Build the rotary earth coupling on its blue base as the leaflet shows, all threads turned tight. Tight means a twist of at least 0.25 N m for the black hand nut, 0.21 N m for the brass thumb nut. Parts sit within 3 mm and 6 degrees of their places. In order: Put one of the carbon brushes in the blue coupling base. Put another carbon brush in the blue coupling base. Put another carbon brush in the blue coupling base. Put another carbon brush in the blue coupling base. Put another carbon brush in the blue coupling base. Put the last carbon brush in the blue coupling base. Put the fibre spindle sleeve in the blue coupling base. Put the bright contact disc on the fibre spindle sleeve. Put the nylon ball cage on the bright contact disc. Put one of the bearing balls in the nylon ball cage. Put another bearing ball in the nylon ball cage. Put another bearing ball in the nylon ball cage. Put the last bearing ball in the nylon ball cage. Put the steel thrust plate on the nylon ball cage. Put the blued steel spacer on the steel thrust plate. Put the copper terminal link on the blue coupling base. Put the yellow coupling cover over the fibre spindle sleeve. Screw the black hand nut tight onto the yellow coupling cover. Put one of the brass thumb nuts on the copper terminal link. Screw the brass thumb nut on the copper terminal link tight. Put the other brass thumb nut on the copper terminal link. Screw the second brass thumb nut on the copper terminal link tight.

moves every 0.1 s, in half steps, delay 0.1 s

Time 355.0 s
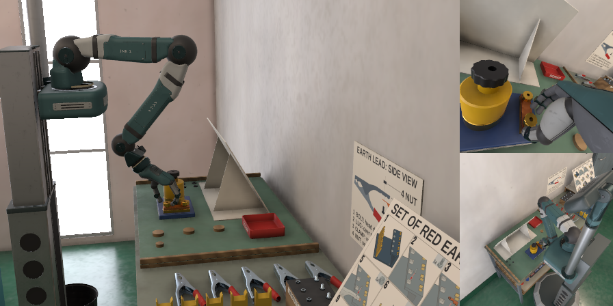C515 R448654689509597523593500463036t515521624i524573625m506572625e465532681

R523434450496514501500
R529440433495516503500
R533446424493518504500
R534454420493516504500
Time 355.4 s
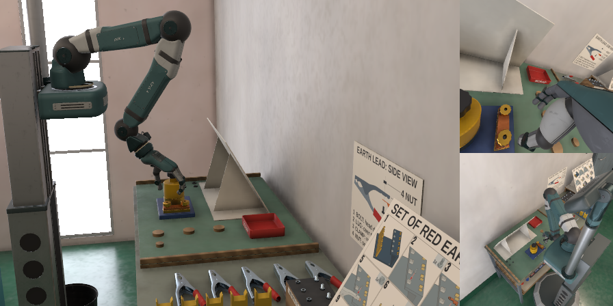C515 R453641678510598519589500454063t515508624i524586625m507586625e462514672

R536456418493514504500
R537458416493514504500
R535460418493512504500
R531466425493510502500
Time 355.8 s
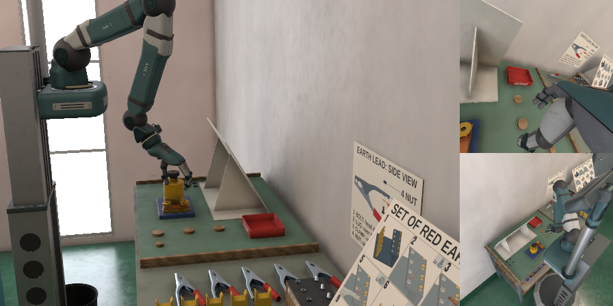C515 R460632661509599514583500445064t515507624i524586625m507586625e452497660

R525472438495506503500
R515484463
hold
hold
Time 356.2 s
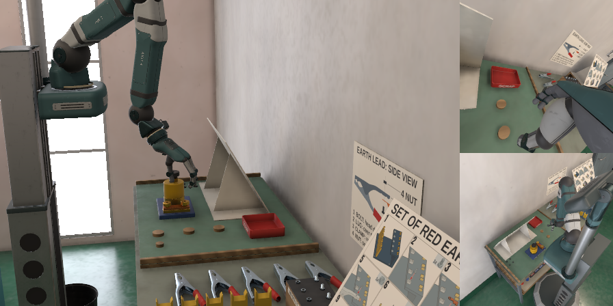C515 R465627651507599511581500441064t515507624i524586625m507586625e444488655

R499500498500500500500
hold
hold
hold
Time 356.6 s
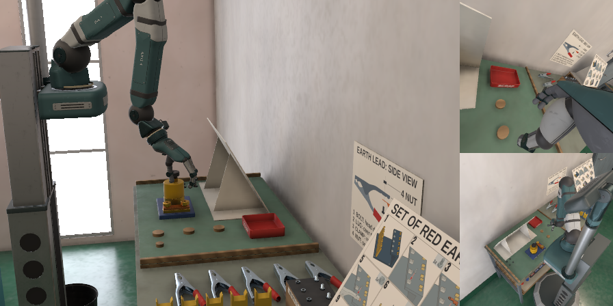C515 R464627650507599511581500441064t515507624i524586625m507586625e444488654

hold
hold
hold
hold
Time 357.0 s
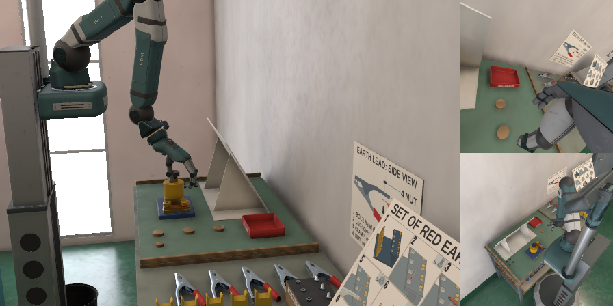C515 R464627650507599511581500441064t515507624i524586625m507586625e444488654

hold
hold
hold
hold
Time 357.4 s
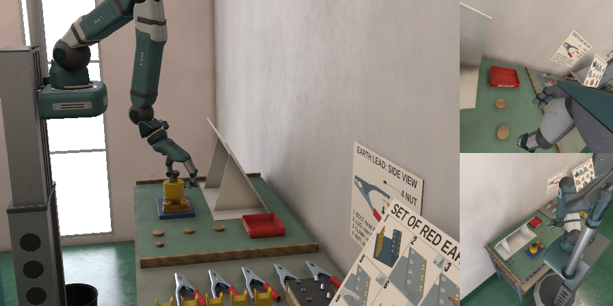C515 R464627650507599511581500441064t515507624i524586625m507586625e444488654

done
